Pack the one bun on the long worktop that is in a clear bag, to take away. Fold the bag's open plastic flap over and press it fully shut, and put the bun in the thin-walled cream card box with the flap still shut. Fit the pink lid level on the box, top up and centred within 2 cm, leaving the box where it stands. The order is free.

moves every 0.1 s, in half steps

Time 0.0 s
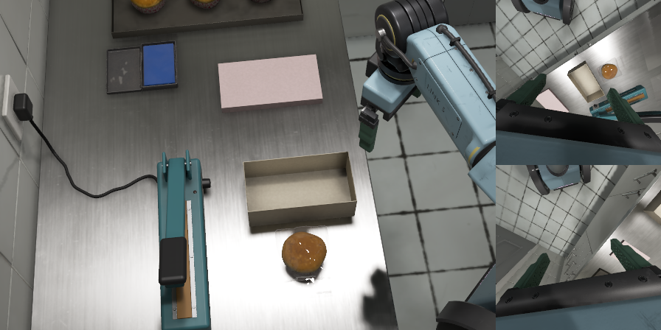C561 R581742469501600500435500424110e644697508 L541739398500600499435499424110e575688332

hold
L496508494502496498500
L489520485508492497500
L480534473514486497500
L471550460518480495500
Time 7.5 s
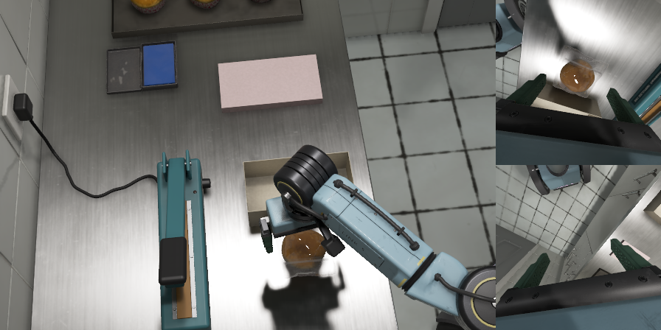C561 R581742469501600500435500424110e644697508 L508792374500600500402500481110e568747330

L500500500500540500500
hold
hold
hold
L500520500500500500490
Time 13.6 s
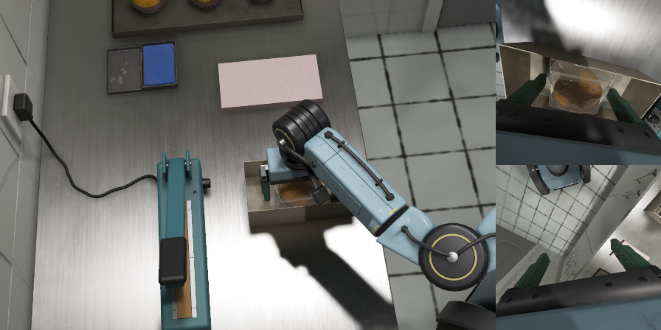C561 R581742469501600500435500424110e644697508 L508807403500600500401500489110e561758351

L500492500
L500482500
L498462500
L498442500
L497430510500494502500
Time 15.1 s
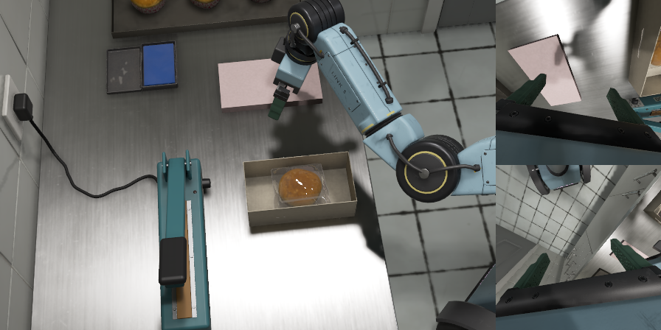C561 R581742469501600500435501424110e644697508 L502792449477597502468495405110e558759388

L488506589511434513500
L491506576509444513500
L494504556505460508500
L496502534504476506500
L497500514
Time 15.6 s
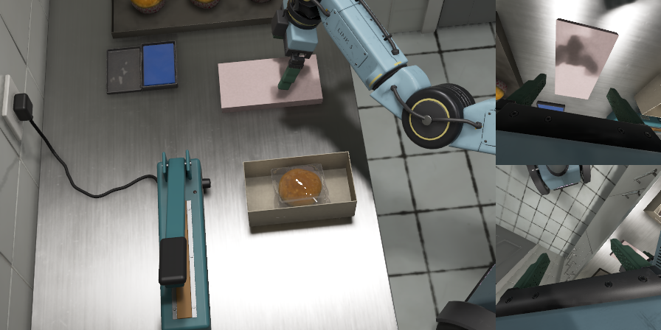C561 R581742469501600500435500424110e644697508 L501793465469595497508499400110e562755408

hold
L500500498502500500500
hold
L500500500
L498508502498500500500
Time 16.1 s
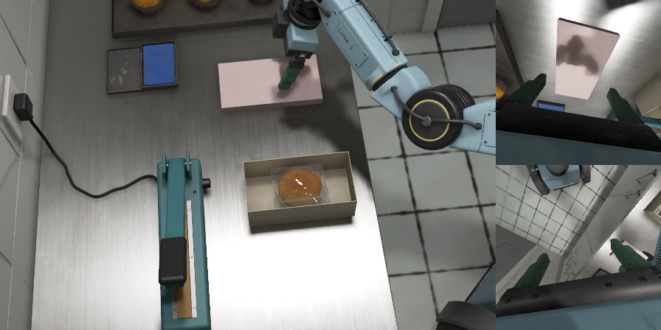C561 R581742469501600500435500424110e644697508 L500793465469595498508500400110e562755408

L498522502494500500500
L500534504490500499500
L500540504490498499500
L498540504490498499500
L498538504490498499500
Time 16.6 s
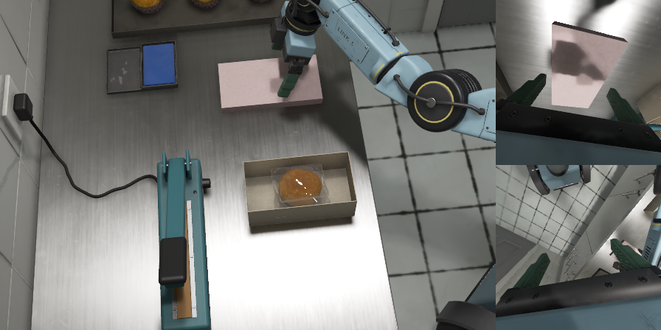C561 R581742469501600500435500424110e644697508 L500803466470595489509491401110e565753415

L500534502492500499500
L500526500494500502500
L500518496
L501508490500500500500
L501508490504500500500
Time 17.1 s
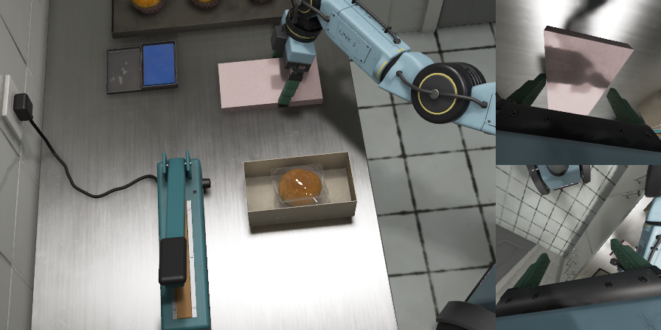C561 R581742469501600500435500424110e644697508 L500808465470594486509488401110e567753418

L500510494512500501500
L502514500516500499500
L500512502516500501500
L500506502512500501500
hold
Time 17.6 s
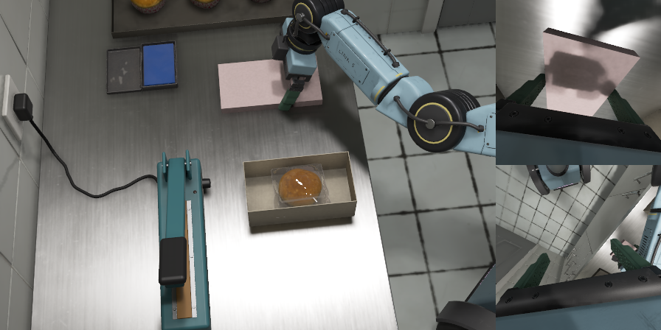C561 R581742469501600500435500424110e644697508 L500811465469595497509500400110e565760410

hold
hold
L500500500500500500495
hold
L500500500500500500495
hold
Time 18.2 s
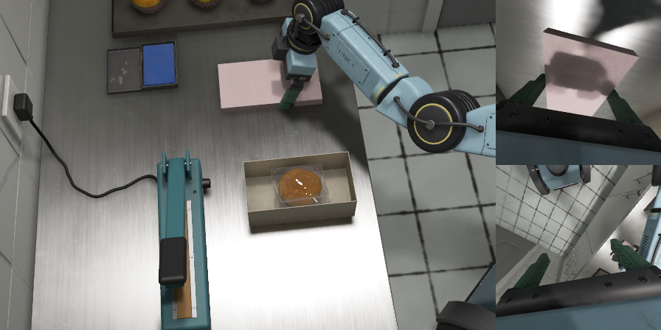C561 R581742469501600500435500424110e644697508 L500811465469595497509500400106e565760409

L500500500500500500495
hold
L500492500
L500478500e490490493
L500456500
L500436498
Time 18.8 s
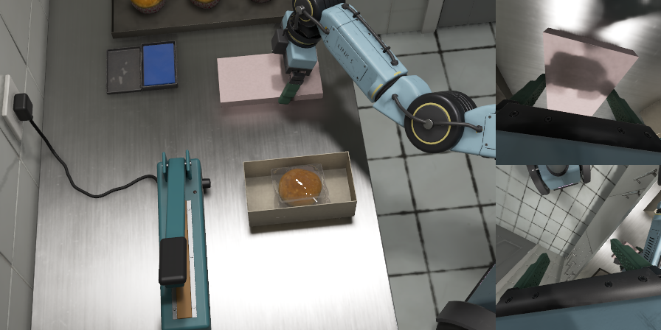C561 R581742469501600500435500424110e644698508 L500804465469595497509500400105e564759408

L503424486
L506426466
L510446443
L516474417
L519492403
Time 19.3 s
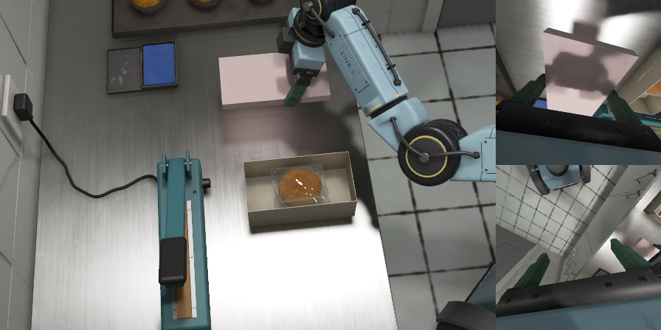C561 R581742469501600500435500424110e644697508 L503789450469595498509500400105e559760395

L521500399
L521504397
L521506397
L519506397e511508399
L519504397e509488390
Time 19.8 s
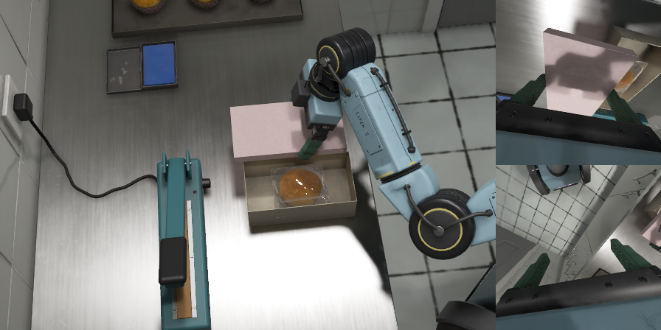C561 R581742469501600500435500424110e644697508 L508789422468595497509500400105e561766368

L519504401500498496500e512476389
L518508409
L513512429
L509518457
L503518480
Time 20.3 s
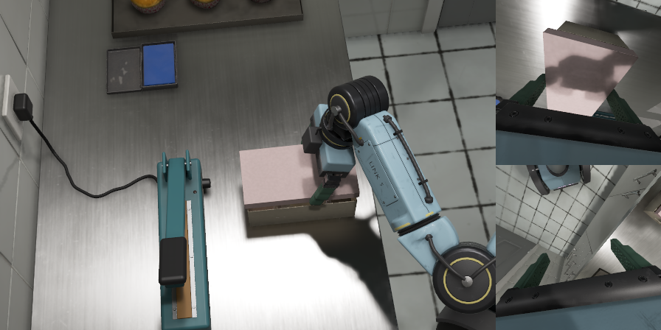C561 R581742469501600500435500424110e644697508 L512792404469595497510500400105e565762345

hold
L500502498
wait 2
L500502500
L502504498
L502506498
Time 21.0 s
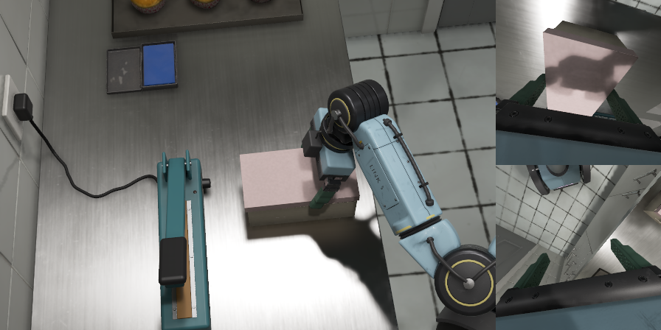C561 R581742469501600500435500424110e644697508 L512793403470595497510500400105e566762343

L500508500
L500512500
L500512500
L500512500
L502512500
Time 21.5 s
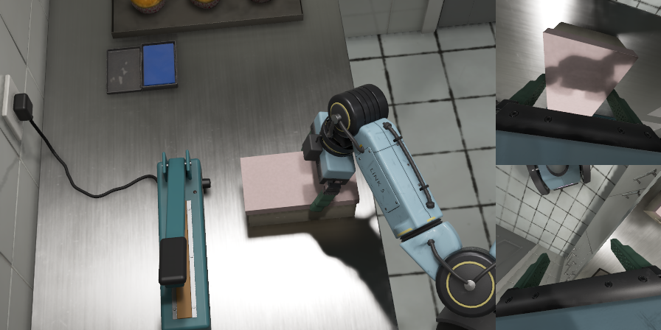C561 R581742469501600500435500424110e644697508 L512796403469595497510500400105e567763343

L502512500
L500510500
L500510500
L500512500
hold
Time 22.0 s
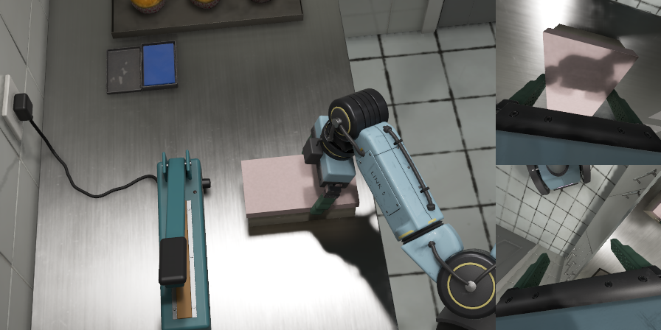C561 R582742469501600500435500424110e644697508 L512799403469595497510500400106e567764343

L500500500
hold
hold
hold
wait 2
L500500500500500500510
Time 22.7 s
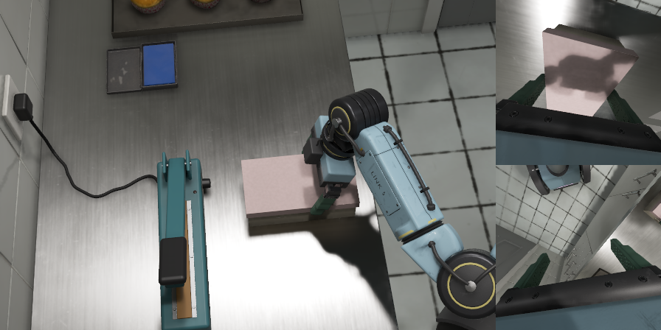C561 R581742469501600500435500424110e644697508 L513799403469595497510500400107e567764343

hold
hold
L500494500
L500484500
L498464500
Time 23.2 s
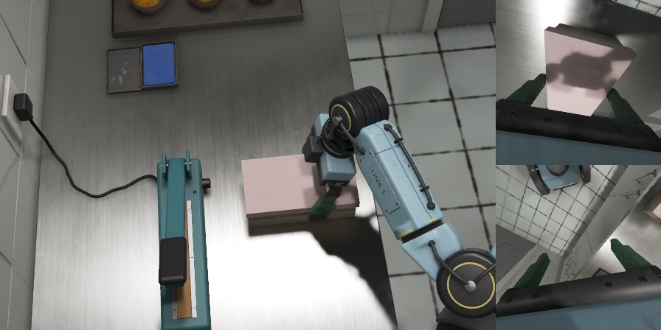C561 R581742469501600500435500424110e644697508 L513796403469595497510500400110e567763343

L498446500
L496428494e482468503
L493416481e479442485
L487416459e486424463
L482426447e497434460
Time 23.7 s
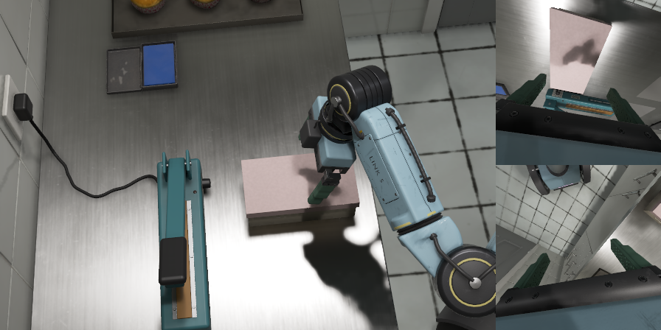C561 R581742469501600500435500424110e644697508 L510776397469595497510500400110e563751339

L481444449
L486462463
L493482481
hold
hold
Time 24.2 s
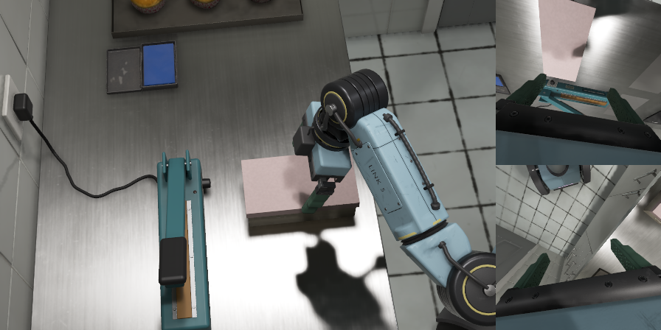C561 R581742469501600500435500424110e644698508 L508769390469595497509500400110e564744334

hold
hold
hold
hold
hold
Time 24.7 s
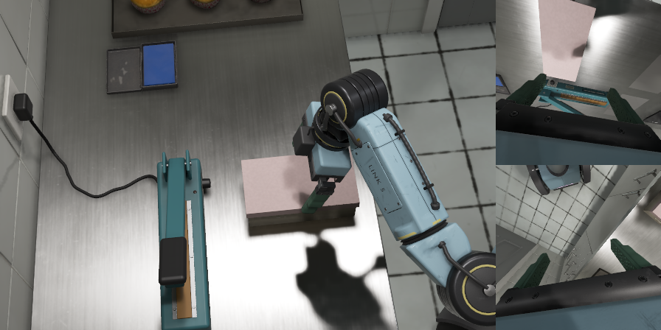C561 R581742469501600500435500424110e644698508 L508769390469595497510500400110e564744334

hold
hold
hold
hold
hold
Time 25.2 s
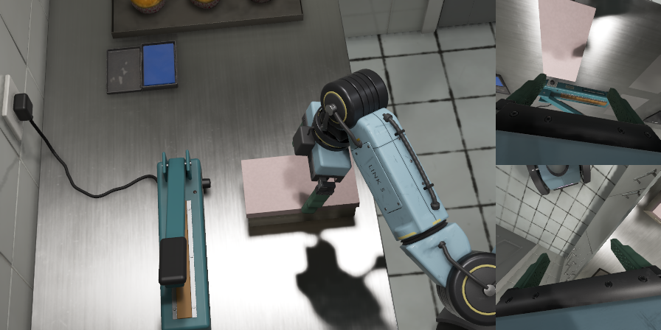C561 R581742469501600500435500424110e644698508 L508769390469595497510500400110e564744334

done
